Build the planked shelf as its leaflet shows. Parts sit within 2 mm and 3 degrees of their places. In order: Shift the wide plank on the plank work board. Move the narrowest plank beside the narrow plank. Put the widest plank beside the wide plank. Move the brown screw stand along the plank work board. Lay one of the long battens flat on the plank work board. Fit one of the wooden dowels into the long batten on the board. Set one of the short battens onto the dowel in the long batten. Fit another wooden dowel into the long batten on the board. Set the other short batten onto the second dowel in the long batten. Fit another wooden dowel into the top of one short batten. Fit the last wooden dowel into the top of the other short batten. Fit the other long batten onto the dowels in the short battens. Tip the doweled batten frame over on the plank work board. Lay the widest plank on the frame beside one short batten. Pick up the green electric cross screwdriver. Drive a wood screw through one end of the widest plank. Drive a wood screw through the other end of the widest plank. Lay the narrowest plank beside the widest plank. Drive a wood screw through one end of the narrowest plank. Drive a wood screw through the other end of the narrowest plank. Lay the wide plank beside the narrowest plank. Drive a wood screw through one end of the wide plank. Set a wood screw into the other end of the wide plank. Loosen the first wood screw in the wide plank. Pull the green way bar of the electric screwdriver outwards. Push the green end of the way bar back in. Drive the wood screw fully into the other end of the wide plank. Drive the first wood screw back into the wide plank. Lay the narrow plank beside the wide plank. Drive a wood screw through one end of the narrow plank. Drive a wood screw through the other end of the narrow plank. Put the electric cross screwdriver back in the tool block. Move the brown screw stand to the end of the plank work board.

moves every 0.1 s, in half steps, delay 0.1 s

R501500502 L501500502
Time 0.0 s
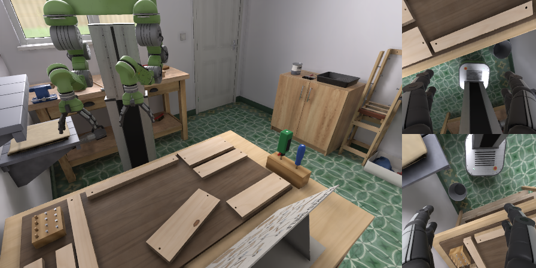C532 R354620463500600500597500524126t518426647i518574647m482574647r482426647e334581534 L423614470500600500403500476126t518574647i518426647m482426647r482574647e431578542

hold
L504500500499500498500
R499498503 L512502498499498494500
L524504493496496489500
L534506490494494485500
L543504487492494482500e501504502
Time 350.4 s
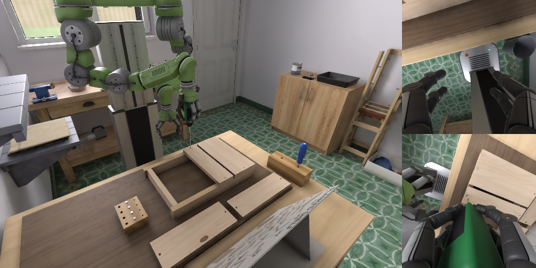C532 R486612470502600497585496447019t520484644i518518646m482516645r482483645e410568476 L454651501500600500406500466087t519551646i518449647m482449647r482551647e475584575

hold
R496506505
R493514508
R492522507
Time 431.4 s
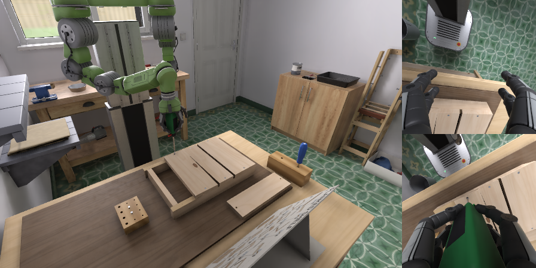C532 R467618457503600499598497517019t520484644i518518646m482516645r482483645e394572482 L464636510511599511566484573119t519568647i518433647m482433646r482568646e450579580

R498520501
R499522498
R499522498
hold
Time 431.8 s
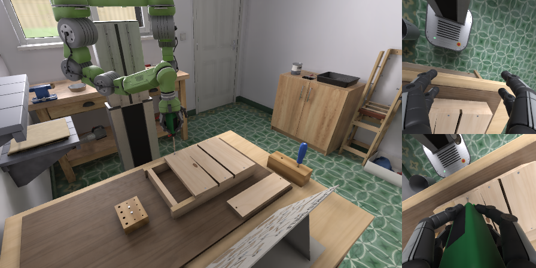C532 R467618457504600499598496517019t520484644i518518646m482516645r482483645e394572482 L464636511511599511566484573119t519568647i518433647m482433646r482568646e450579580

hold
hold
hold
hold
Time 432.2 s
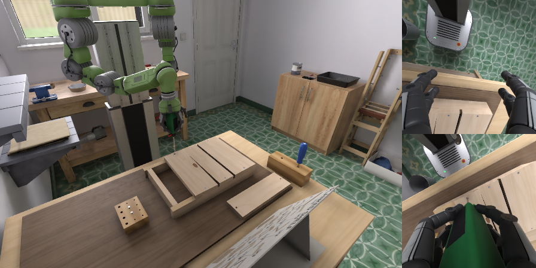C532 R467618457504600499598497517019t520484644i518518646m482516645r482483645e395572482 L464636511511599511566484573119t519568647i518433647m482433646r482568646e450579580

hold
hold
hold
hold
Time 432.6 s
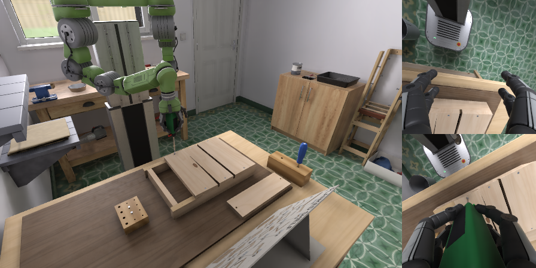C532 R467618457504600499598497517019t520484644i518518646m482516645r482483645e395572482 L464636511511599511566484573119t519568647i518433647m482433646r482568646e450579580

hold
hold
hold
hold
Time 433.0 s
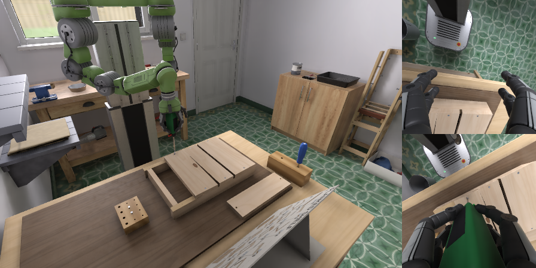C532 R467618457504600499598497517019t520484644i518518646m482516645r482483645e395572482 L464636511511599511566484573119t519568647i518433647m482433646r482568646e450579580

hold
R496512498
R495504496
R495496496501502497500
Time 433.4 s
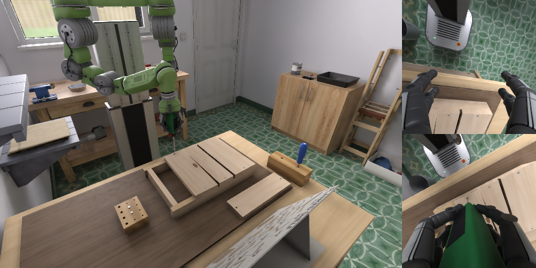C532 R467618457503600499598497517019t520484644i518518646m482516645r482483645e394572482 L464636511511599511566484573119t519568647i518433647m482433646r482568646e450579580

R496490498
R496488500
hold
hold
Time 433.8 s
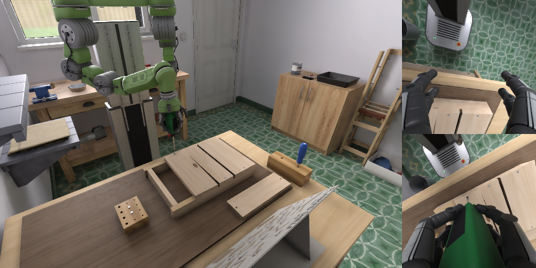C532 R467617457504600500599496516019t520484644i518518646m482516645r482483645e393572482 L464636510511599511566484573119t519568647i518433647m482433646r482568646e450579580

hold
R504500502
R506502503498500501500
R505506504
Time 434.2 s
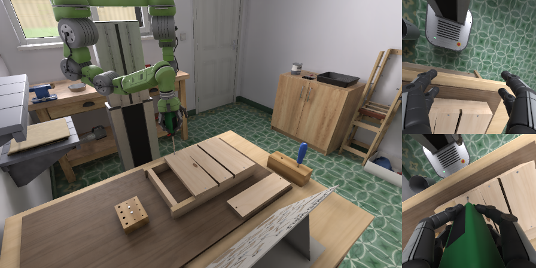C532 R467617457505600500599496516019t520484644i518518646m482516645r482483645e393571482 L464636510511599511566484573119t519568647i518433647m482433646r482568646e450579580

R501508502
R498508501
hold
hold
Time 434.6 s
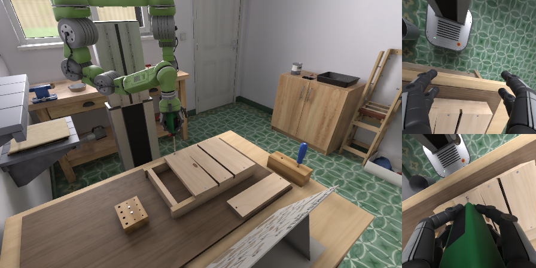C532 R468618457504600499599497516019t520484644i518518646m482516645r482483645e394571482 L464636510511599511566484573119t519568647i518433647m482433646r482568646e451579580

hold
hold
hold
R498504501
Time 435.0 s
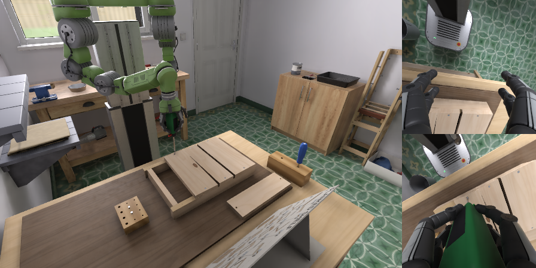C532 R468618457503600499599497516019t520484644i518518646m482516645r482483645e394572482 L464636510511599511566484573119t519568647i518433647m482433646r482568646e450579580

R498508501501500497500
R498514501
R500520500
R500522500
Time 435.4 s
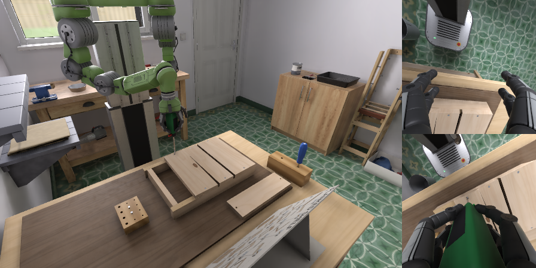C532 R468618457504600499599496517019t520484644i518518646m482516645r482483645e394572482 L464636511511599511566484573119t519568647i518433647m482433646r482568646e450579580

R498524501
hold
hold
hold
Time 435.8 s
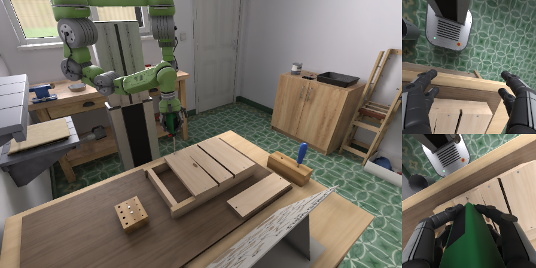C532 R468618457504600498598496517019t520484644i518518646m482516645r482483645e394572482 L464636511511599511566484573119t519568647i518433647m482433646r482568646e450579580

hold
hold
hold
hold
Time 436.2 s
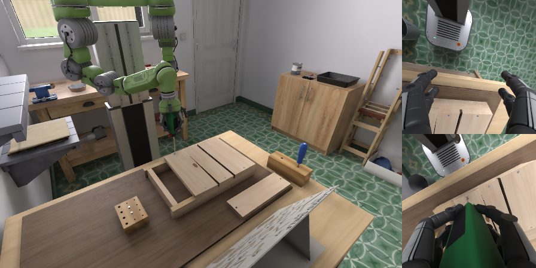C532 R468618457504600498598496517019t520484644i518518646m482516645r482483645e394572482 L464636511511599511566484573119t519568647i518433647m482433646r482568646e450579580

hold
hold
hold
hold
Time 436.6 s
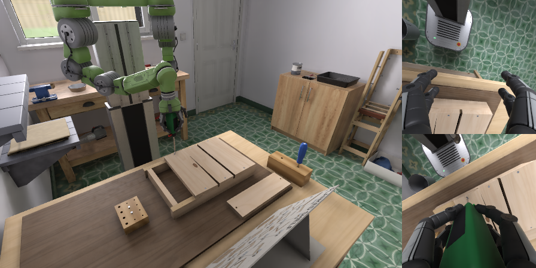C532 R468618457504600498598496517019t520484644i518518646m482516645r482483645e394572482 L464636511511599511566484573119t519568647i518433647m482433646r482568646e450579580

hold
hold
hold
R496514498
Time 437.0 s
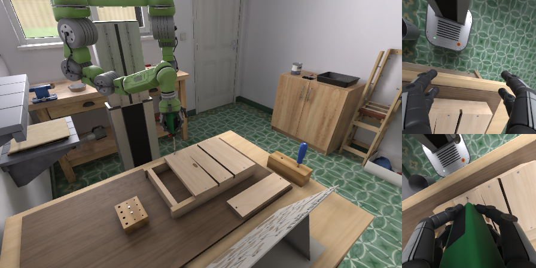C532 R468618457504600498598496517019t520484644i518518646m482516645r482483645e394572482 L464636511511599511566484573119t519568647i518433647m482433646r482568646e450579580

R495504496
R495496496502500499500
R495490496502500499500
R496488498
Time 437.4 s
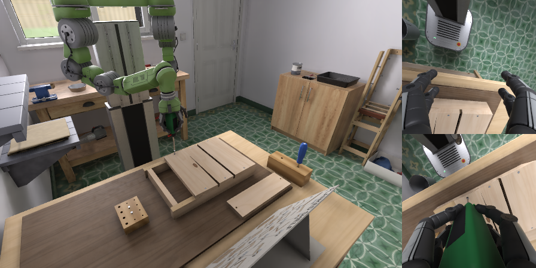C532 R467618457504600499598496517019t520484644i518518646m482516645r482483645e394572482 L464636510511599511566484573119t519568647i518433647m482433646r482568646e450579580

hold
hold
hold
hold
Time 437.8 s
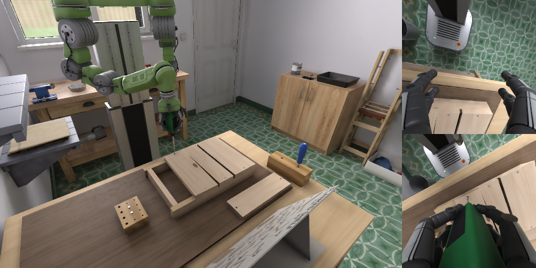C532 R467617457504600500598496517019t520484644i518518646m482516645r482483645e394571482 L464636510511599511566484573119t519568647i518433647m482433646r482568646e450579580

hold
R494500497
R488502495
R488506495
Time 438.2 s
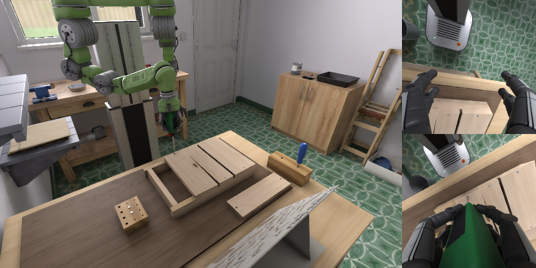C532 R467617456504600500598496517019t520484644i518518646m482516645r482483645e393571482 L464636510511599511566484573119t519568647i518433647m482433646r482568646e450579580

R492508498
R495510499
hold
hold
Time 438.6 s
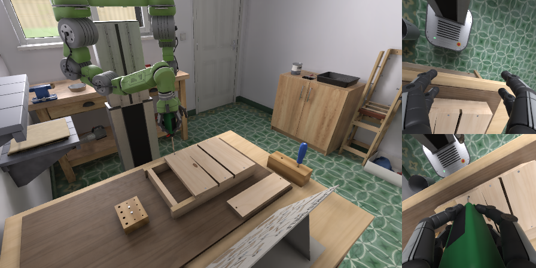C532 R466617456505600500598495517019t520484644i518518646m482517645r482483645e392572482 L464636511511599511566484573119t519568647i518433647m482433646r482568646e450579580

hold
hold
hold
hold
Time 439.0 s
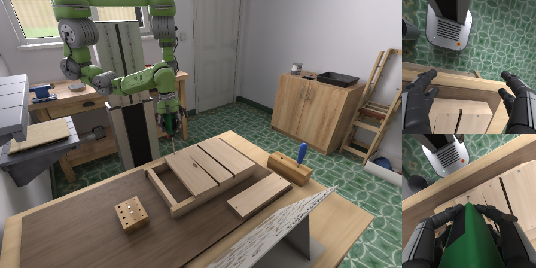C532 R466618456505600500598495517019t520484644i518518646m482517645r482483645e392572482 L464636510511599511566484573119t519568647i518433647m482433646r482568646e450579580

R496508500
R496514500
R494520501
R493522499
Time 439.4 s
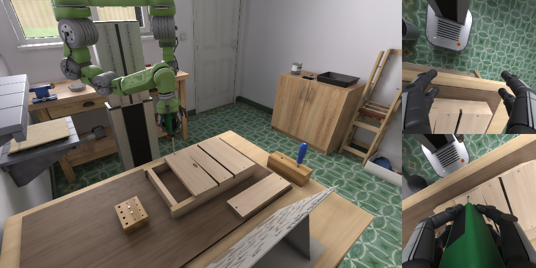C532 R466618456506600500598494517019t520484644i518518646m482517645r482483645e392572482 L464636511511599511566484573119t519568647i518433647m482433646r482568646e450579580

R493524499
hold
hold
R495526499
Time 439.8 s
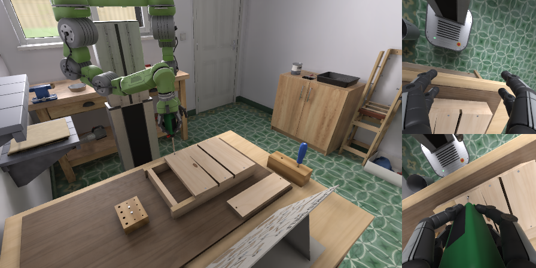C532 R466618456506600499598494517019t520484644i518518646m482517645r482483645e392572482 L464636511511599511566484573119t519568647i518433647m482433646r482568646e450579580

hold
hold
hold
hold
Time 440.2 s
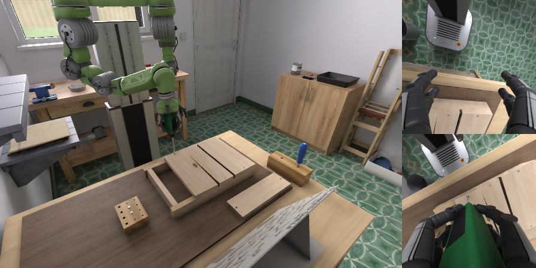C532 R466618456506600499598494517019t520484644i518518646m482517645r482483645e392572482 L464636511511599511566484573119t519568647i518433647m482433646r482568646e450579580

hold
hold
hold
hold
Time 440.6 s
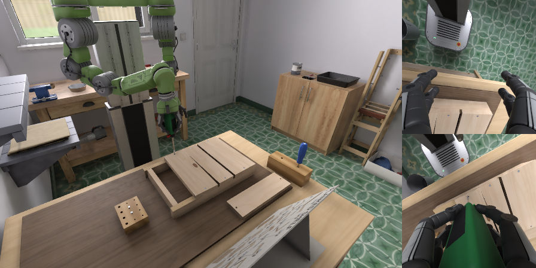C532 R466618456506600499598494517019t520484644i518518646m482516645r482483645e392572482 L464636511511599511566484573119t519568647i518433647m482433646r482568646e450579580

hold
hold
R493524499
R494516501
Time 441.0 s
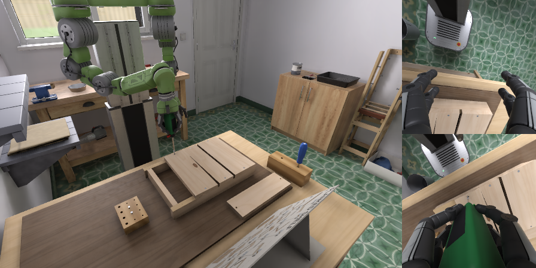C532 R466618456506600499598494517019t520484644i518518646m482517645r482483645e392572482 L464636511511599511566484573119t519568647i518433647m482433646r482568646e450579580

R498508504501502506500
R499500505
R498492504499502505500
hold
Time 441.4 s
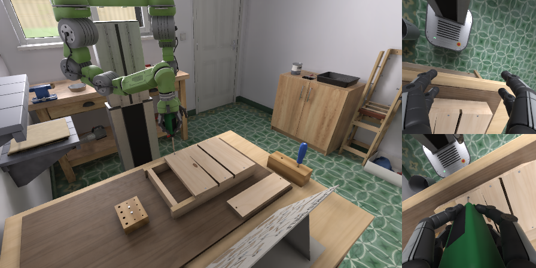C532 R466618456504600500599496517019t520484644i518518646m482517645r482483645e393572482 L464636510511599511566484573119t519568647i518433647m482433646r482568646e450579580

R498492501499500503500
hold
hold
R496496500
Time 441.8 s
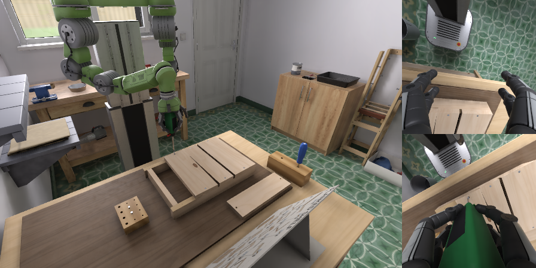C532 R466617457503600499599497516019t520484644i518518646m482516645r482483645e393571482 L464636510511599511566484573119t519568647i518433647m482433646r482568646e450579580

R498492501
hold
hold
hold
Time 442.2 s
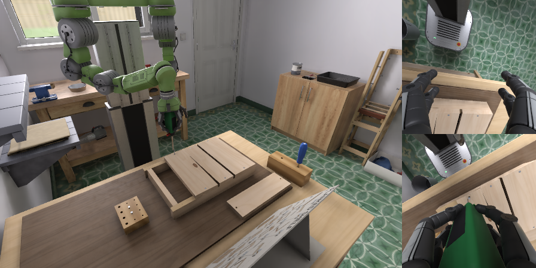C532 R466617456502600499599498516019t520484644i518518646m482516645r482483645e394570482 L464636510511599511566484573119t519568647i518433647m482433646r482568646e450579580

hold
R501498502
R505500504
R505504504
R501508502
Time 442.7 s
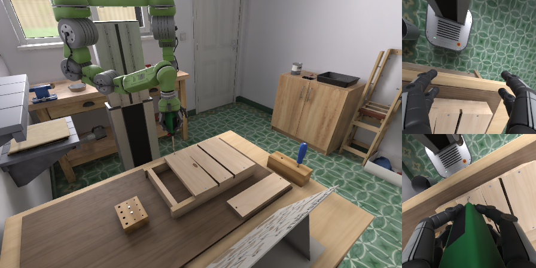C532 R467617457502600499599498516019t520484644i518518646m482516645r482483645e394570482 L464636510511599511566484573119t519568647i518433647m482433646r482568646e450579580

R498506501
hold
hold
R501496502
